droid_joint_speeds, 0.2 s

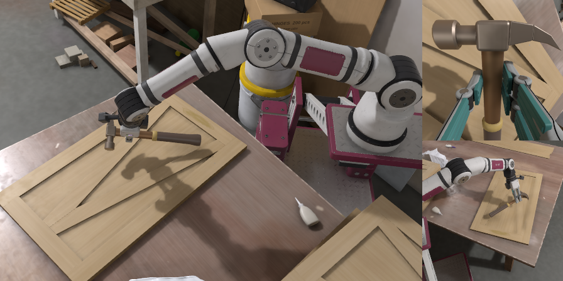R joints 86 68 23 54 -53 65 -149, 327 -718 92, -40 -17 -90, -90 -8 42, 24. Torso joints 421. Camera 1249 -463 1145, -66 -1 -75, -9 99 7

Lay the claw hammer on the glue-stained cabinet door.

[0.12, 0.16, 0.31, -0.40, 0.47, 0.23, -0.17, 1.00, 0.000]
